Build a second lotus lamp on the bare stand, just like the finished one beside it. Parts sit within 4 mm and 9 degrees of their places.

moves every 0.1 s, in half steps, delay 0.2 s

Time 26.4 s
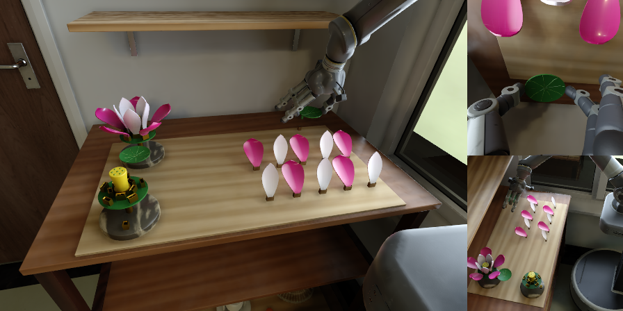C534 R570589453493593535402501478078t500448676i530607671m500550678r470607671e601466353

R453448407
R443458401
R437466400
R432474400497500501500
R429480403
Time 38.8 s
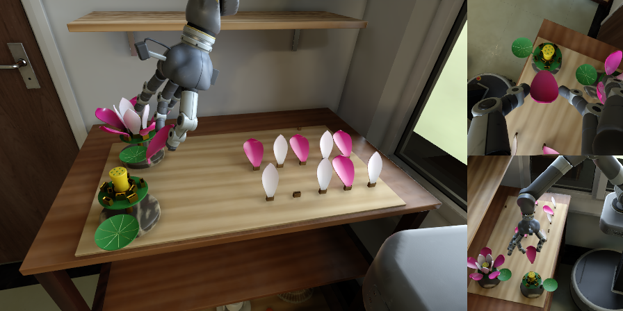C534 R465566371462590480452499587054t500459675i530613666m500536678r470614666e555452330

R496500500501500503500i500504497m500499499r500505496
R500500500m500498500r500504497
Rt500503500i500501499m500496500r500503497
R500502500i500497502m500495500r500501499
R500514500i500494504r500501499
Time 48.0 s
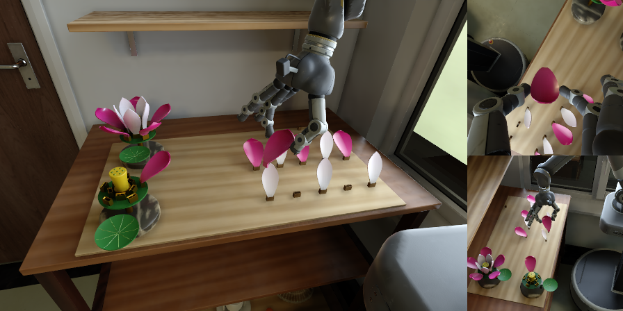C534 R524570373471595486452498588054t500460676i530610668m500537678r470611668e578439316

R419484460501556503500i500505496m500499500r500506496
R424484464500552500500t500501500i500505496r500505496
R429486467500548500500i500505497m500499500r500505496
R431490468500544500500t500501500i500504497
R435490469500542500500t500501500i500503498r500503497
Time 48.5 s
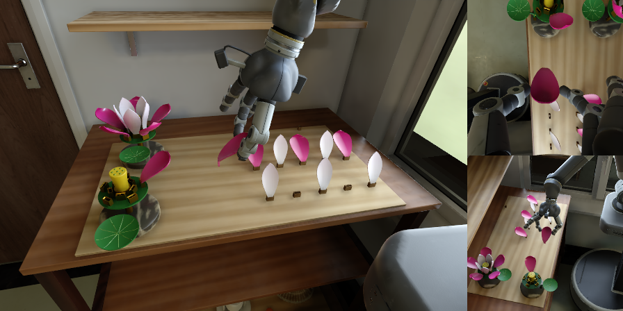C534 R504566364469595502498498600055t500460676i530617663m500538678r470617663e572435304

R437490470499540502500t500501500r500502498
R437490470499538502500t500501500m500499499r500502498
R437492470500538500500t500501500i500501499
R435494469500538500500t500501500i500502498
R433494468500538500500i500501499m500497500
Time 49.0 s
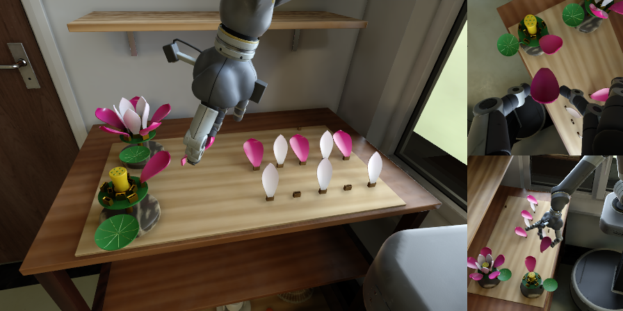C534 R486563356471595513536498593056t500460676i530622660m500538678r470621660e566436299

R429494467500538500500t500503499i500497503m500495499r500497503
R418494462500536500500i500493505m500494499r500496504
R424496464500526500500t500504499i500493506r500494505
R445498476502514501500t500503500i500495504r500492506
R471498487i500494504m500496500
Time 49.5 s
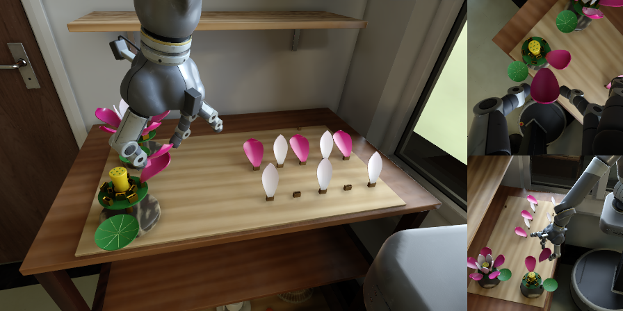C534 R466561346478595522565498576054t500460676i530618663m500537678r470619662e552439296

Ri500499501r500495504
Rt500502500i500499500m500497500r500498502
R500500500m500498500r500500499
Rt500501500i500502498r500502498
R501510498m500499500r500505496
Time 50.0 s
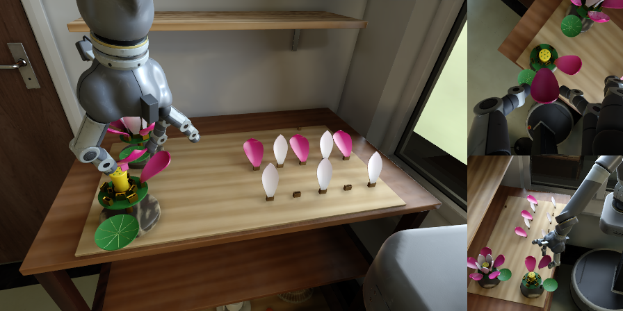C534 R460561344479595523568498573054t500460676i530613666m500537678r470612667e550440295

R503526499i500504497r500506496
R500546500501500503500i500504497r500506496
R500566500505502504500i500504497r500504497
R501566498505502504500t500501500i500504497r500503497
R502548496r500502498
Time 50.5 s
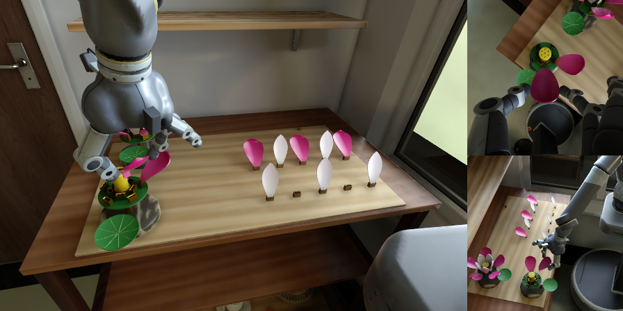C534 R460571344477594525569498573055t500460676i530619662m500538678r470619662e545442296

R500530500m500499500r500502498
R502522501i500501499
R502520501i500501499r500502499
R500518500t500500499
R500514500i500501499
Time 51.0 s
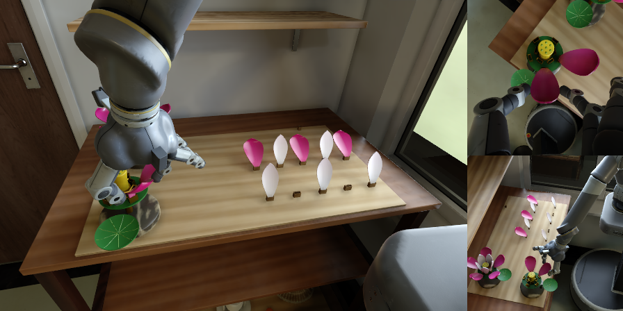C534 R460580344476594525569498572055t500460676i530621660m500538679r470621660e540445297

Rr500500499
Rt500501500m500498499
Rt500503500i500498502m500496499r500499500
Rt500504500i500494505m500495499r500499500
Rt500502500i500497502m500498500r500502499
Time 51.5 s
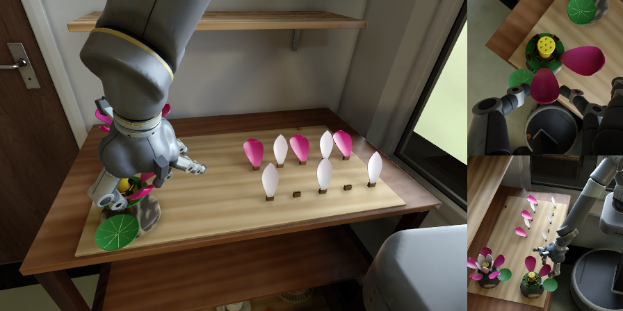C534 R460582344476594525569498572056t500459676i530622659m500538678r470618662e538446297

Rt500499500i500502498m500500501
Rt500498500m500502500
Rt500496500m500503500
Rt500495500i500501499m500504500r500500501
Rt500494500i500501499m500506500r500502499
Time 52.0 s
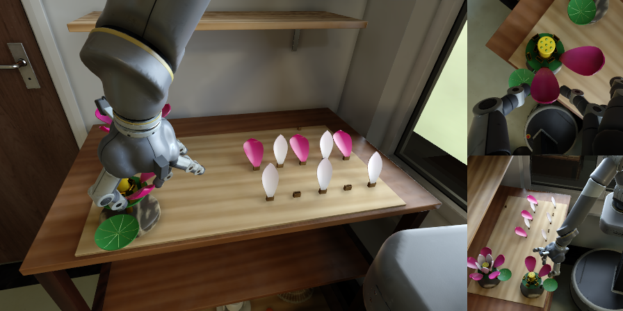C534 R460582344476594525569498572058t500458676i530622659m500540679r470620661e538446297

Rt500496500i500502499r500503497
Ri500502498r500504497
Rr500504497
hold
R500490500i500505496r500501499
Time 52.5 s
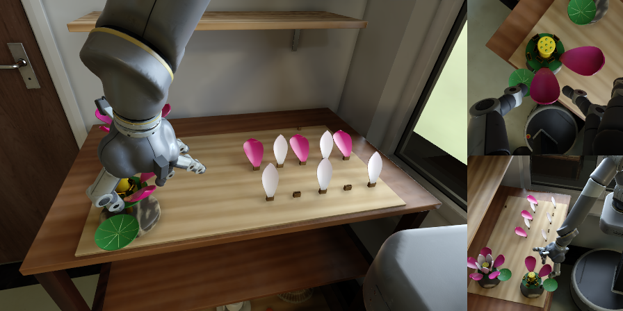C534 R460582344476594525569498572068t500453676i530622659m500545679r470624658e538446297

R500474500i500505496
R508458506r500502498
R524444515501498498500
R548452534500494496500i500501499
R576478555498488495500
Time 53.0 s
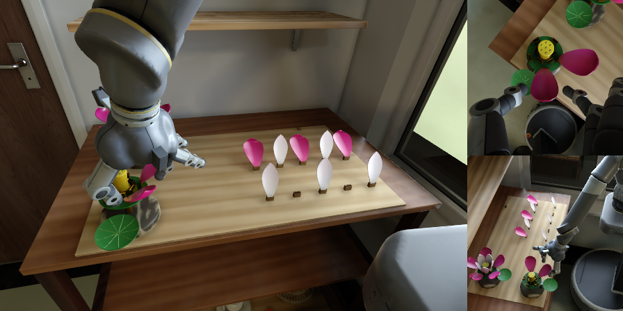C534 R462574345477594526568497573069t500453676i530624658m500545679r470622659e545442296

R597502569497484492500
R601510573499480488500
R600512570499476488500
R600516570497476488500
R601516573495474487500
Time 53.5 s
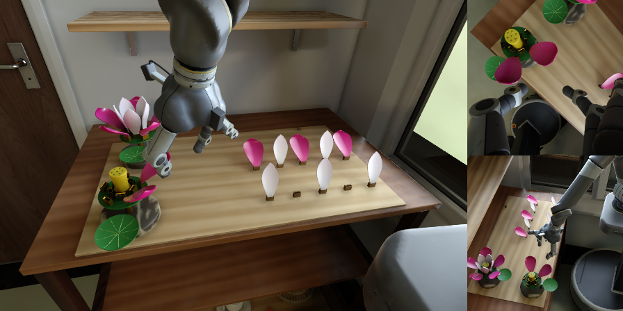C534 R484572361480596522557493582069t500453676i530625657m500545679r470622659e558439304

R599516572495472487500
R600516570497472488500
R600516570497472488500
R599518572494472489500
R599518572494472489500
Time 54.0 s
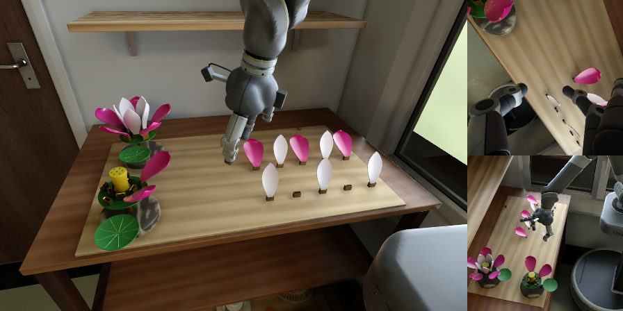C534 R512577380486598514533492594069t500453676i530625657m500545679r470622659e567441316

R599516572496472489500
R600514570496472489500
R599516572493472490500
R599516572493472490500
R602514571495474491500
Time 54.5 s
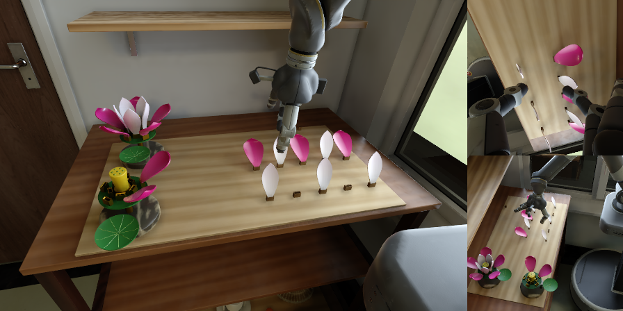C534 R542582402494600504503496600069t500453676i530625657m500545679r470622659e576447331

R600510570494476493500
R593508567496480494500
R585508561498486495500
R567504547499490497500
R545502531
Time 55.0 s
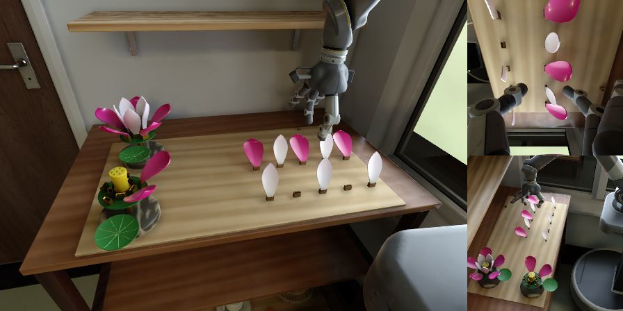C534 R569585420499600498483502598069t500453676i530625657m500545679r470622659e585456344

R525500518501500498500
R510500507
hold
hold
R500512500t500508500m500491499
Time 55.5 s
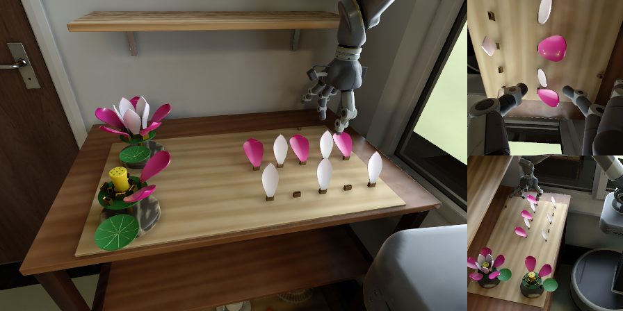C534 R576585425500600498481502598069t500453676i530625657m500545679r470622659e588458347

R500528500t500512500m500488499
R500540500t500512500m500488499
R500544500t500512500m500488500
R500536500t500512500m500489500
R500526500t500512500m500489500
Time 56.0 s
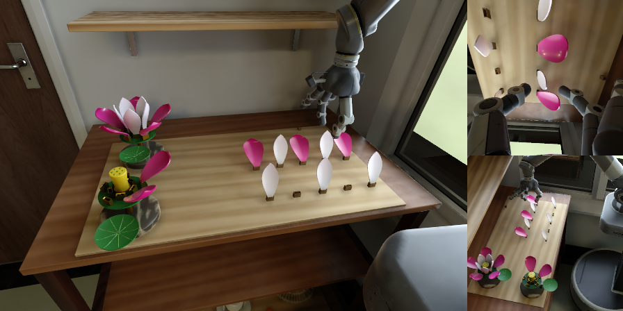C534 R576592425500600498481502598048t500463676i530625657m500534678r470622659e587462350

R500512500t500503499i500498501m500497499r500502498
Rt500502500i500500499m500498500
Rt500501500i500500499m500498500
Rt500504499i500496503m500495499r500499500
Rt500500501i500501500m500501500r500503497
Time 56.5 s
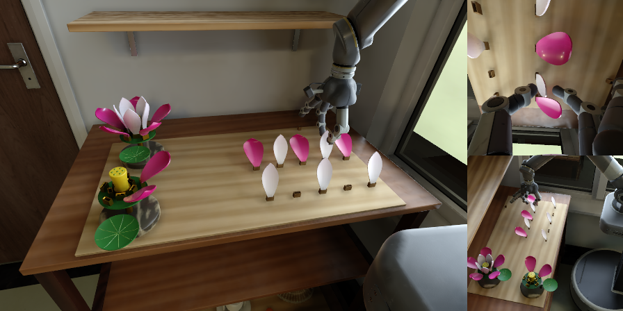C534 R576596425500600498481502598029t500473675i530623658m500525677r470621660e587463352

Rt500503499i500500501m500496499r500502498
Rt500503501i500503498m500498501r500506494
Rt500504500
Rt500504500m500497501
Rt500505500m500496500
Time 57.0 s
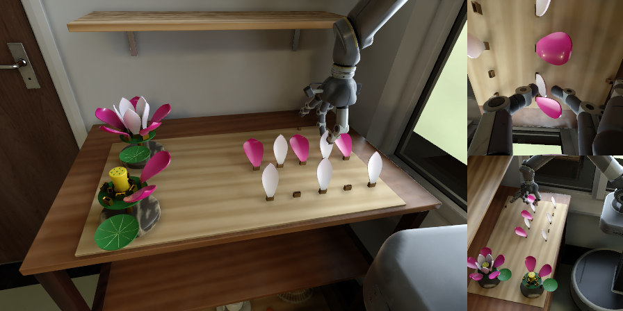C534 R576596425500600498481502598021t500477676i530625657m500520678r470619662e587463352

Rm500495500
Rt500504500m500495500
Rt500504500m500496500
Rt500504500m500495500
Rt500504500m500495500
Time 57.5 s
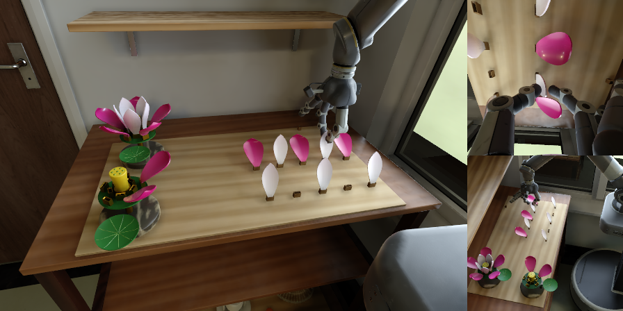C534 R576596425500600498481502598010t500482676i530625657m500515678r470619662e587463352

Rt500504500m500495500
Rt500504500m500495500
Rt500499500m500499500
Rt500502499i500498501m500495498r500504496
Rt500504498i500494505m500492496r500499500
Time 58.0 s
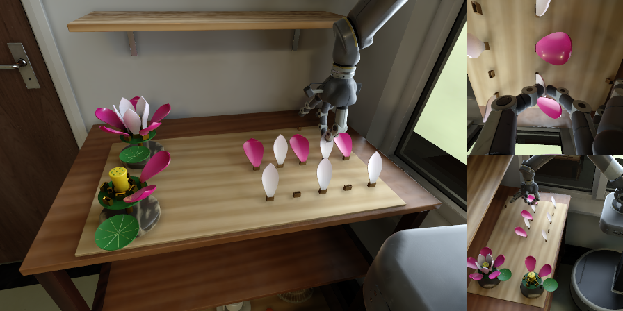C534 R576596425500600498481502598001t500486676i530625657m500510679r470619662e587463352

R500494500i500493506m500493497r500497503
R500480500t500505498i500492506m500493497r500496503
R493460495i500492506r500497502
R481440489500502500500i500492506
R458432477500510500500i500492505r500495503
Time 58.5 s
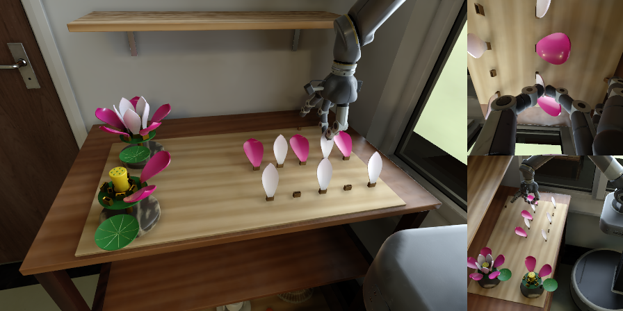C534 R575592424500600498481502598000t500486675i530615664m500509678r470613666e587461349

R430434460500524500500i500492505r500495503
R409442449500534500500i500492505r500495503
R400446445498542499500i500492504r500494503
R398452444498548499500
R399454442500552500500i500496502r500495503
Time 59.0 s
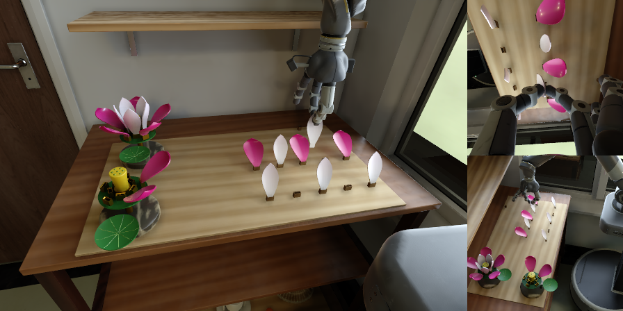C534 R553573412500600499511501599000t500486675i530602673m500509678r470605671e578450336

R397456441500554500500r500496502
R397458441500554500500
R395464441500554500500
R394466443500556500500
R394466443500558500500
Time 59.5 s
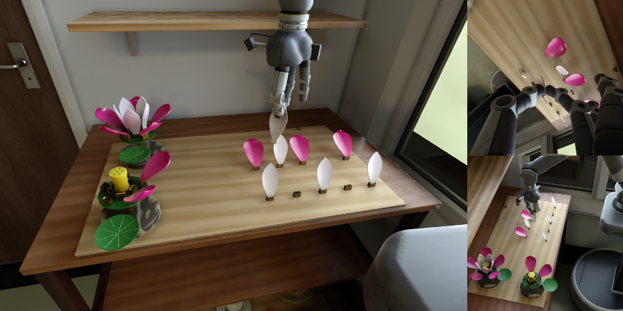C534 R524562396500600500559500581000t500486675i530600674m500509678r470600674e567444322

R394470443500558500500
R395472441500556500500
R393474440500554500500e468504484
R391478441500554500500e464508488
R392484442499554502500e454512486
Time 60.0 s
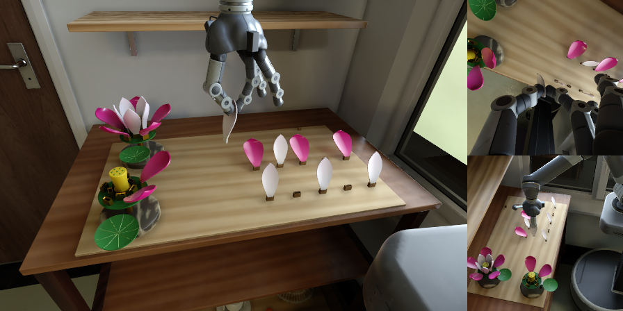C534 R494554380501600500592499539000t500486675i530600674m500509678r470600674e557443315

R391488439499552502500e450516485
R391492439500548500500
R396498443500542500500
R407506448500532500500
R425510458500520500500
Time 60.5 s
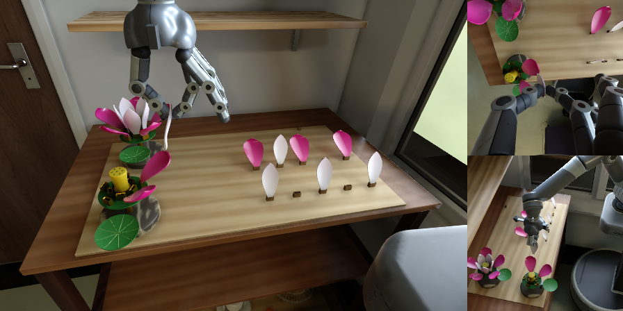C534 R465552364501600500600499495000t500486675i530600674m500509678r470600674e542448311

R447508470499508502500
R470506483499502502500
hold
R498500499
hold
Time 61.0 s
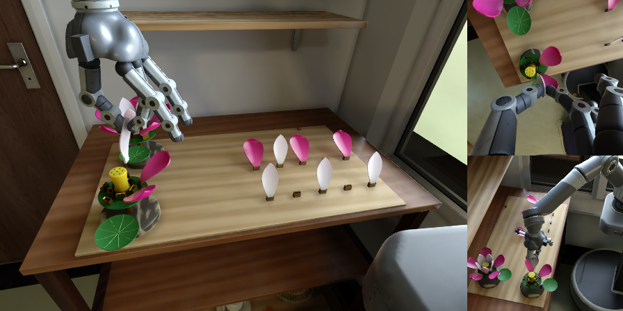C534 R455554358501600500599499488000t500486675i530600674m500509678r470600674e534453310

hold
R502516501
R500536500501502503500
R500558500
R502568501500502500500
R502558501500502500500
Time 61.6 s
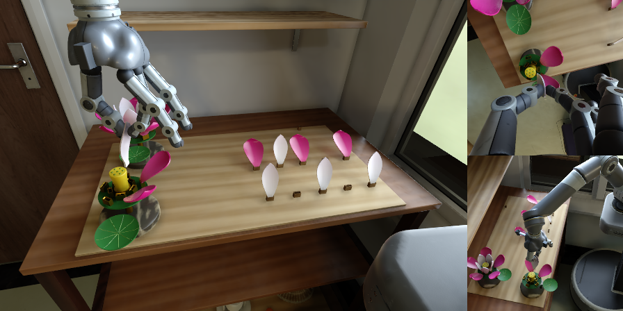C534 R455559358500600500599500488000t500486675i530600674m500509678r470600674e533454311

R500540500
R500526500
R500520500
R500518500
R503516499
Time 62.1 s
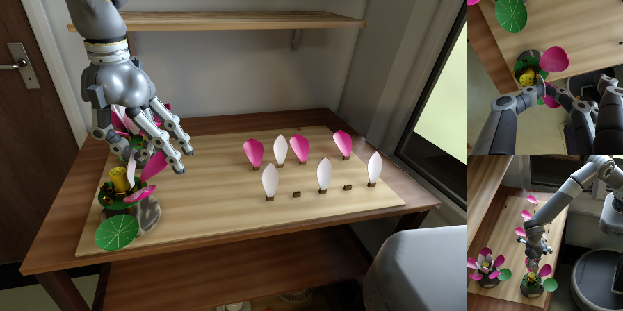C534 R455572358500600500599500487000t500486675i530600674m500509678r470600674e530457313

hold
R500502500
hold
hold
R500500500t500504499m500495498
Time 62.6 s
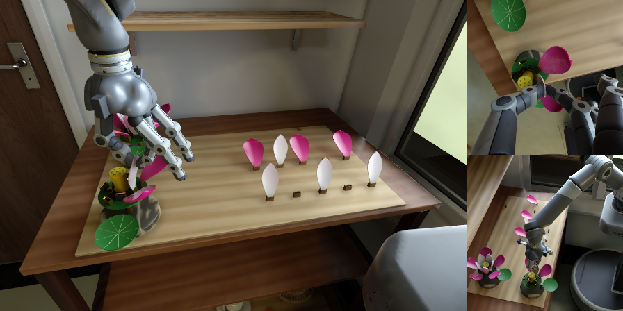C534 R455575358500600500599500487000t500486675i530600674m500509678r470600674e529458313

R500502500t500501500m500498500
Rt500499500m500501500
Rt500498500m500502500
Rt500496500m500503500
Rt500495500m500504500
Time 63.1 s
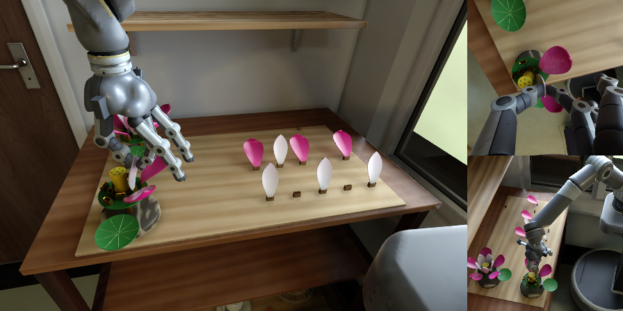C534 R455575358500600500599500487003t500485676i530600674m500511678r470600674e529458313

Rt500488500i500512493m500513500r500512493
R502496501t500480500i500518489m500521500r500516490
R502482501t500475500i500518488m500527500r500516490
R504464502t500475500i500514490m500525500r500513490
R516448509t500483500i500508493m500517500r500510492
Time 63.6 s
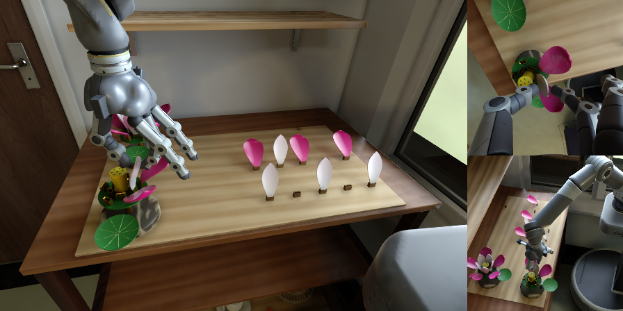C534 R455573358500600500599500487038t500468676i530615665m500529678r470614665e529457313

R536444518i500506495r500507494
R569470537500498500500t500496500
R597504553503496499500r500502498
R609522561503494499500
R609526559504492500500
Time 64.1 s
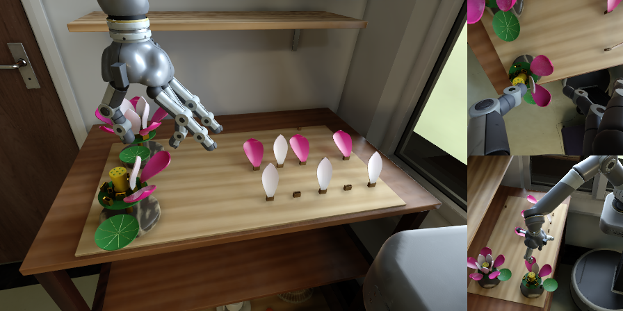C534 R472566367500600501599500489071t500452676i530625657m500546678r470624657e539450312

R610528557504492500500
R608528556504492500500
R609530559504492500500
R609530559505492498500e539494526
R609530559505492498500
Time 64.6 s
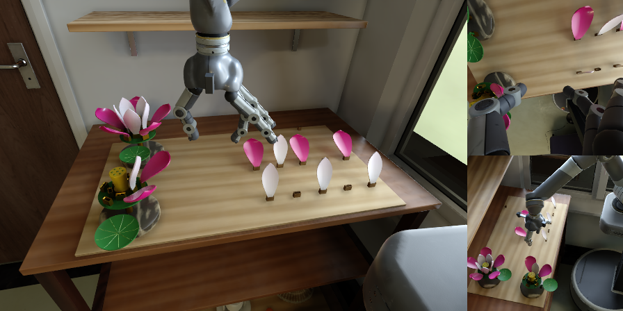C534 R499573382499600505600501497071t500452676i530625657m500546678r470624657e551446317

R608528558504492500500
R608528558504492500500
R609528559505492498500
R609530559505492498500
R608528558505492498500
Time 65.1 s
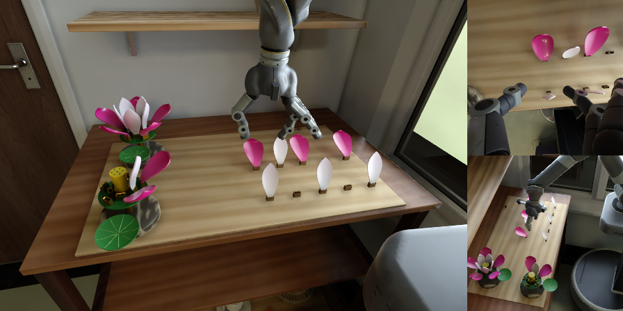C534 R532582400499600510600500506071t500452676i530625657m500546678r470624657e561446325

R609526559507492499500
R609524559507492499500
R609524559504492500500
R609522559504494500500
R610520557505494498500
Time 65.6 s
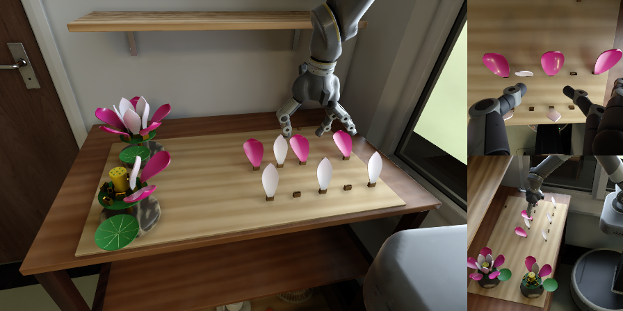C534 R562589416499599514599499514071t500452676i530625657m500546678r470624657e573451336

R610516557505494498500e561524536
R600512555504494500500
R586508547503496499500
R562504534
R539502521503500499500
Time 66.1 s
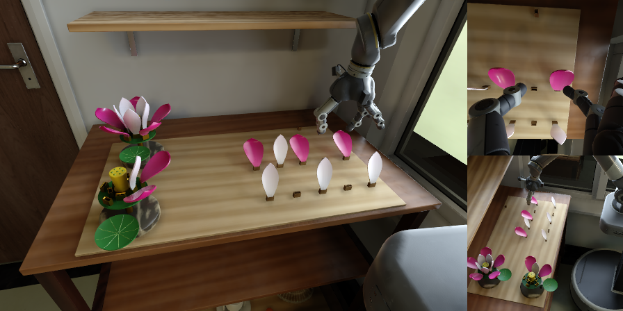C534 R589593431499599517598498519071t500452676i530625657m500546678r470624657e588457346

R519500511
hold
hold
hold
R502514501
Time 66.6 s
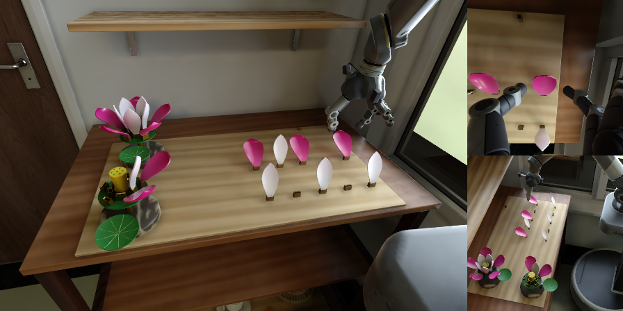C534 R593593433499598518598497519071t500452676i530625657m500546678r470624657e591459347

R502528501
R499540502
R499542502
R500536500
R500526500
